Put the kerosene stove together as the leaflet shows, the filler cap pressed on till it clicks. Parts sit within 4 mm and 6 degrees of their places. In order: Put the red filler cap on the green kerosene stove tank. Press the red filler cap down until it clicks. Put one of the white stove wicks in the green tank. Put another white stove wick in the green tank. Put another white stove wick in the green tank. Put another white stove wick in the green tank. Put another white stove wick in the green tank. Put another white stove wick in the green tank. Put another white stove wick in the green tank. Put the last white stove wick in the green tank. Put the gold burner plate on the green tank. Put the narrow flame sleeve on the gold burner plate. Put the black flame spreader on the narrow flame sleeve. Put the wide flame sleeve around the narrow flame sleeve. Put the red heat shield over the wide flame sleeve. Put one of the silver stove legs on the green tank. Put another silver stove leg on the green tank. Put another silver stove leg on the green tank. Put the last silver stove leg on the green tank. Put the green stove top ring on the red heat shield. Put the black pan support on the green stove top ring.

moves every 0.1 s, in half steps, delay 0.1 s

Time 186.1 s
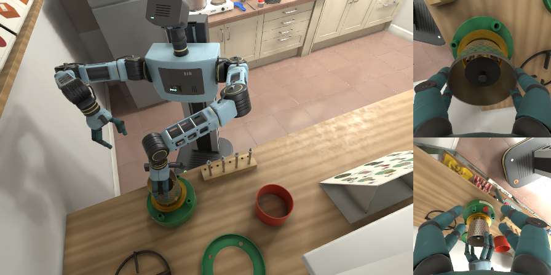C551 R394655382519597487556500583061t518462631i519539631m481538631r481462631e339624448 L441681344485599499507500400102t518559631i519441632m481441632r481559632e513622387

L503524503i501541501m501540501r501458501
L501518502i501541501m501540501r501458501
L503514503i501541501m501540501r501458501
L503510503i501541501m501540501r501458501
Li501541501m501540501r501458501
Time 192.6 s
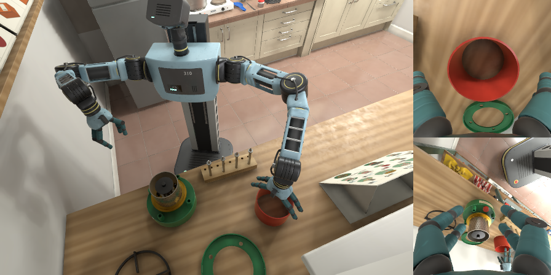C551 R394655382519597487556500583061t518462631i519539631m481538631r481462631e339624448 L547701333500600500570500428112t519592614i519406614m481406614r481592615e567629406

L501518502t500494504i500505503m500505503r500494504
L504536502
L504548502i500504503m500505504
L503546500t500494503i500506503m500506503r500494503
L501532502t500494503i500506503m500506503r500494503
Lt500495503i500506503m500505503r500495503
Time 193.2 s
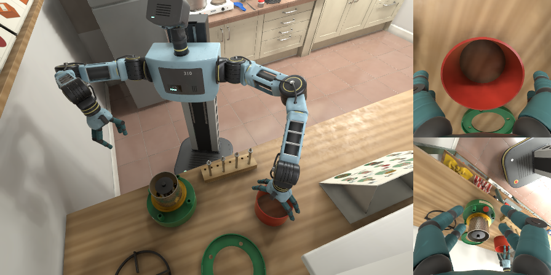C551 R394655382519597487556500583061t518462631i519539631m481538631r481462631e339624448 L548707333500600501570501428112t519585619i519412618m481413618r481585619e566631405

L500506503t500494504i500505503m500505503r500494504
Li500506504m500506504r500495504
Lt500496503r500495503
Lt500502499i500505503m500505503r500499500
Lt500496502i500506503m500506503r500493503
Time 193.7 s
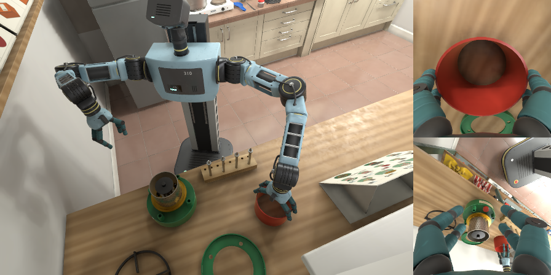C551 R394655382519597487556500583061t518462631i519539631m481538631r481462631e339624448 L548710333500600500570500428112t519578624i519421623m481421623r481578624e566632404

Lt500486506i500519508m500520508r500479509
Lt500476508i500533510m500533510r500464510
Lt500475508i500537510m500537510r500461510
Lm500537510
L500502503500498500500
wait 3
L500488503500500500500
L495474504
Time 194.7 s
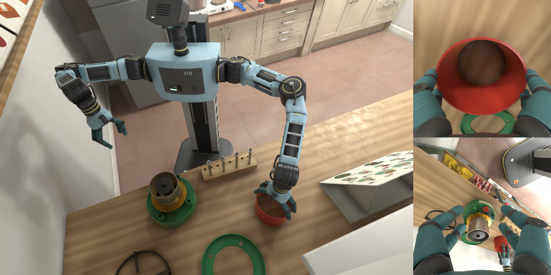C551 R394655382519597487556500583061t518462631i519539631m481538631r481462631e339624448 L548709333500600500570500429112t519574625i519423624m481423624r481575625e566632405

L485458504500504500500
L471444505500506500500
L449432507500512500500
L431422510500516500500
L416412511500520500500
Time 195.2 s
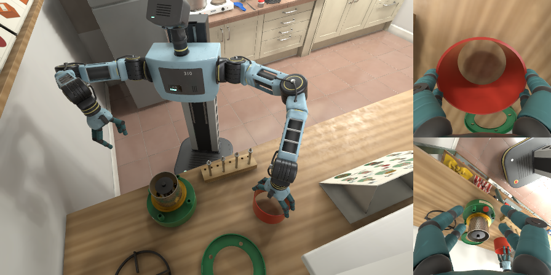C551 R394655382519597487556500583061t518462631i519539631m481538631r481462631e339624448 L543701334500600500567500426112t519572626i519425625m481425625r481572627e566628405

L406410514500522500500t500468503i500546501m500546500r500453499
L400406514500524500500t500472499i500535496m500535495r500465494
L412418512500520500500t500501498i500494497m500493497r500509497e468462482
L441444509t500502498i500492498m500491499r500510499
L471472505t500494499i500503499m500502500r500499500
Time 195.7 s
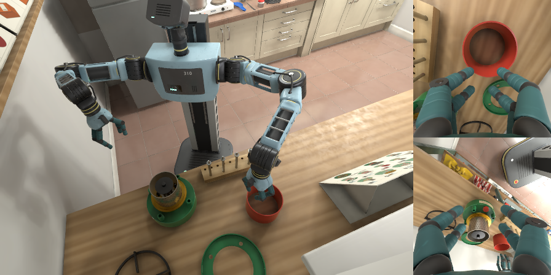C551 R394655382519597487556500583061t518462631i519539631m481538631r481462631e339624448 L527685336500600499557499418042t519534632i519477632m481477631r481522631e563623404

Lt500496499i500506499m500506499r500494499
Lt500495500i500505500m500506500r500495500
Lt500495500i500505500m500506500r500495500
Lt500495500
Lt500495500i500505500m500506500r500495500
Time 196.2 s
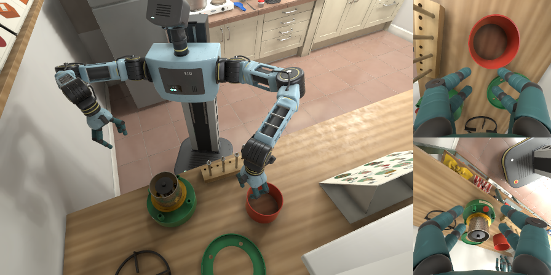C551 R394655382519597487556500583061t518462631i519539631m481538631r481462631e339624448 L523682336500600500555500416041t519532631i519475631m481475631r481525631e561621403

L504502502t500505500i500489500m500489500r500511500
L515510503t500517500i500476500m500475500r500524500
L528524503t500529500i500465500m500465500r500535500
L547542504t500531500i500469500m500468500r500532500
L559560504i500478499m500477498r500523499
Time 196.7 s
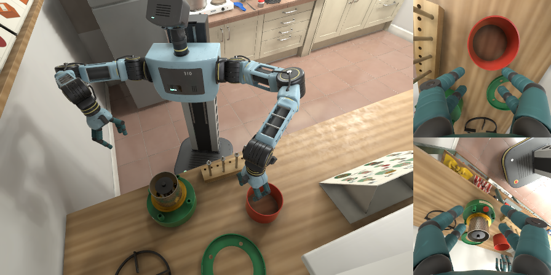C551 R394655382519597487556500583061t518462631i519539631m481538631r481462631e339624448 L525683336500600500555500416072t519545632i519458632m481458632r481542632e562621403

L564574503i500487499m500487499r500513499
L558580502
L547570501m500497500
L535556502
L521534504
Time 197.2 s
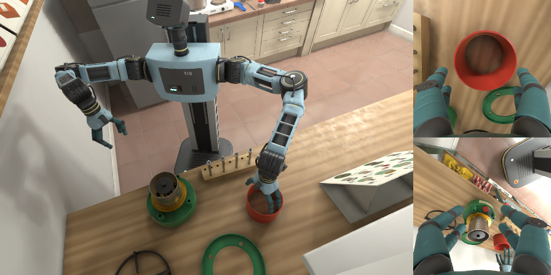C551 R394655382519597487556500583061t518462631i519539631m481538631r481462631e339624448 L536697336500600500555500416112t519566631i519434631m481434631r481566631e566627405

hold
hold
L501500502
hold
Lt500501499i500499499m500499499r500501499
Lt500513492i500487492m500487492r500513492
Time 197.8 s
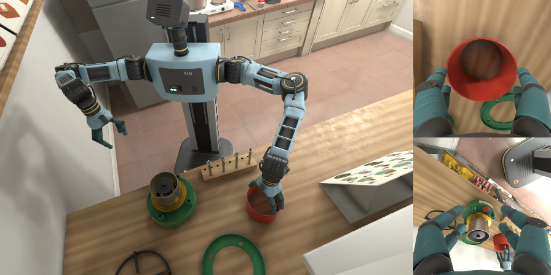C551 R394655382519597487556500583061t518462631i519539631m481538631r481462631e339624448 L539701336500600500555500416112t519566631i519434631m481434631r481566631e567629406

Lt500526483i500474483m500474483r500526483
Lt500525484i500474483m500475483r500525483
Li500483488r500517488
hold
hold
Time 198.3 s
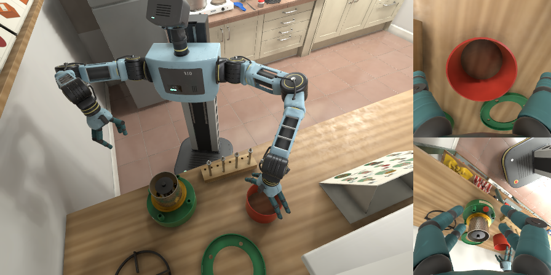C551 R394655382519597487556500583061t518462631i519539631m481538631r481462631e339624448 L539701336500600500555500416112t519594613i519407614m481408615r481593614e567629406

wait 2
L500502503t500499501i500501501m500501500r500499501
L500518503t500494504i500505504m500506504r500494504
L500536503
L500546503i500505504m500503502
L500546503t500495503i500505503m500506503r500495503
